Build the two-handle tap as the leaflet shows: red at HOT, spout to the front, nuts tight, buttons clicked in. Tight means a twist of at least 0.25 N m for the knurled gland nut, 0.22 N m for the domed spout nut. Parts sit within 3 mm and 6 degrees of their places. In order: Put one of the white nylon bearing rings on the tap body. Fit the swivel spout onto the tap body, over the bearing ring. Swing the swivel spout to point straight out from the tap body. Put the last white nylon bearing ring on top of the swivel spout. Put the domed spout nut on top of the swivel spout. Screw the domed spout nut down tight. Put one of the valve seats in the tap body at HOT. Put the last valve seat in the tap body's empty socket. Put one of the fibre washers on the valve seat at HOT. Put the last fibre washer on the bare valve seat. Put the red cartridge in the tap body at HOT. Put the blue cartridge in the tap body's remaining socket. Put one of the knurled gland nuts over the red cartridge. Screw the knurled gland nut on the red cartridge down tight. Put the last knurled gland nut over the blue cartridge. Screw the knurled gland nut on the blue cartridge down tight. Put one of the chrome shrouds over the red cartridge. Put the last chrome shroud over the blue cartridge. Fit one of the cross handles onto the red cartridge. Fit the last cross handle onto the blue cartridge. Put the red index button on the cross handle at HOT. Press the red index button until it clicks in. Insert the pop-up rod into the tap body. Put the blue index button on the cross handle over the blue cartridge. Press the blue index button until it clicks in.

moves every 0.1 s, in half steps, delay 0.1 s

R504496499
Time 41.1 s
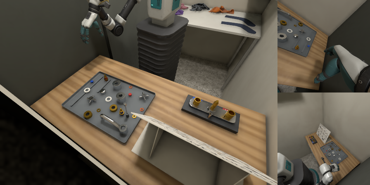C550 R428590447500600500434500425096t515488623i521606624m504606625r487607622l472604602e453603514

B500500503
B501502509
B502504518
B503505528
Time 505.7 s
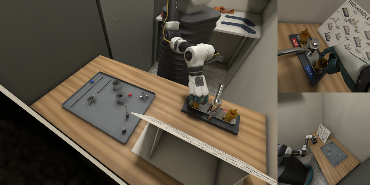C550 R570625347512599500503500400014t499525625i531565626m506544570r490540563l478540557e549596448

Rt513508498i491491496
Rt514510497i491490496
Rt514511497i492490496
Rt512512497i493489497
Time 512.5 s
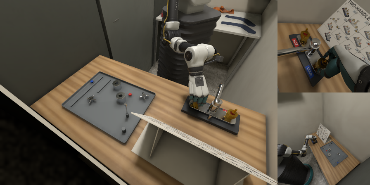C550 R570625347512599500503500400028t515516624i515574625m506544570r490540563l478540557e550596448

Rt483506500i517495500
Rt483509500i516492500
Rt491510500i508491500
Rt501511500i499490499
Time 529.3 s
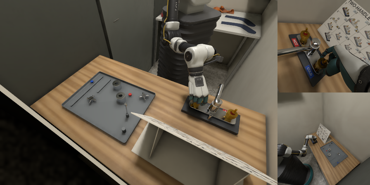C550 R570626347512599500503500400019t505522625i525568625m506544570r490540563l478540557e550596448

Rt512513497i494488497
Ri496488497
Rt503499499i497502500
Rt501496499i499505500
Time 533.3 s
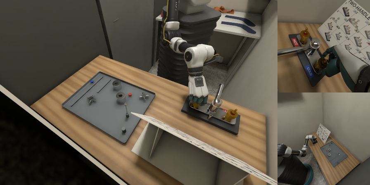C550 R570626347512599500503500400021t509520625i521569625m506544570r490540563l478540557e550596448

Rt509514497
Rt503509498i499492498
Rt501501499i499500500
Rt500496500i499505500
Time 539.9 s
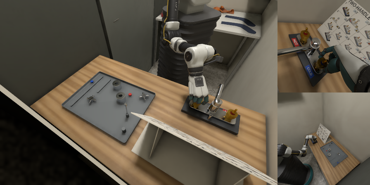C550 R570626347512599500503500400011t496528625i533564625m507544569r490541562l478541556e550596448

Rt512507500i493491497
Rt513507499i492491497
Rt514508499i491491497
Rt515509498i491491496
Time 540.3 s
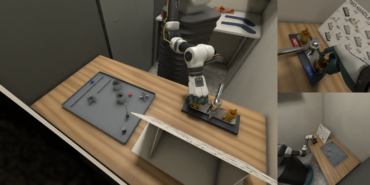C550 R570626347512599500504500400014t499526625i530566625m507544569r490541562l478541556e550596448

Rt515510498i491491497
R501496504500502500500t515511498i492490497
Rt515512498i494489497
Rt510512498
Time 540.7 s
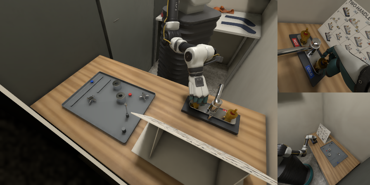C550 R570626347512599500504500400020t505522624i520569625m507544569r490541562l478541556e550596449

R499496503t509507499i497494498
Rt508499500i497502500
Rt508495500i498505500
hold
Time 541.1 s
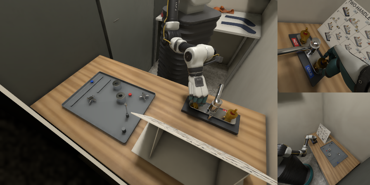C550 R569626347512599500503500400023t510520624i515571625m507544569r490541562l478541556e549596449

hold
hold
hold
hold
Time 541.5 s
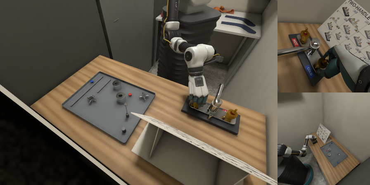C550 R570626347512599500503500400029t515516624i515575625m507544569r490541562l478541556e550596449

Rt500501500i500501500m500499504r500500502l500499501
Rm500500505r500499503l500500502
Rt500499500i500503500m500500505l500500502
R501482502t500487500i500515500r500500502l500500502
R501464502t500485500i500516500
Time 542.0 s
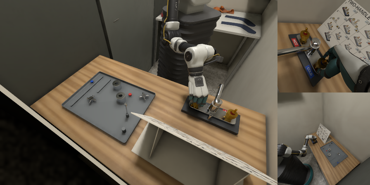C550 R570626347512599500503500400030t515515624i515578625m507544574r490540565l478540558e550596448

R503444503500500506500
R506430504500500513500i500504500l501499501
R508436504500498517500
R506452504500498517500
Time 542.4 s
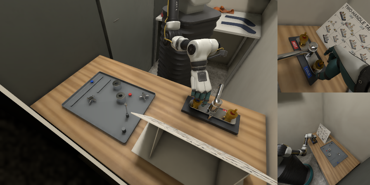C550 R570615347507600500503500400052t515501624i515593625m507544574r490541566l479540559e553594445

R504476505500500513500
R501488504
R501496502
hold
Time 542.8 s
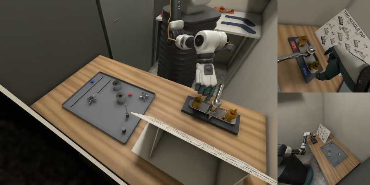C550 R570611348500600500503500400052t515501624i515593626m507544574r490541566l479539559e556593444

hold
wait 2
R503498501
R503498501
hold
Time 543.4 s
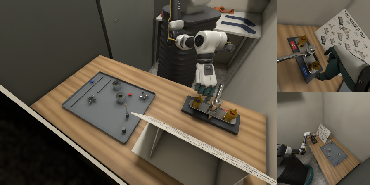C550 R570611347500600500503500400052t515501624i515593626m507544574r490541566l479539559e556593444

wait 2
Rt500498500i502503500m499500506
Rt500494500i505507500m498508527
Rt500489500i507511499m499534546
Rt500489499i507510499m500550542
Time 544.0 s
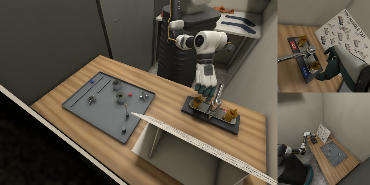C550 R570611347500600500503500400060t515497624i518598626m505546593r490541566l479539559e556593444

Rm501549522
Rm502530504
Rm501516500
Rm501508499
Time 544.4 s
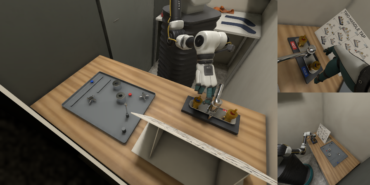C550 R570611347500600500503500400096t515488623i524604625m506601626r490541566l479539559e556593444

R503498503t500508502i500492501m500490500
R503504503t500511501i500488500m500489499
R501512504t500515501i500491500m500488500
R501516502t500511500i500496498m500488500
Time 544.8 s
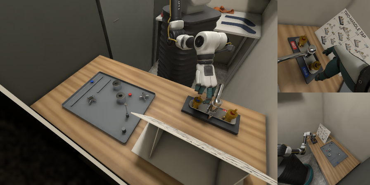C550 R570612347500600500503500400082t515497625i523593627m506595625r490541566l479539559e556593444

R501516502t500511500i500493499m500488500
R501514502t500511500i500490500m500489500
R501514504t500504500i500490500m500495500
R501514504t500503500i500495500m500497500
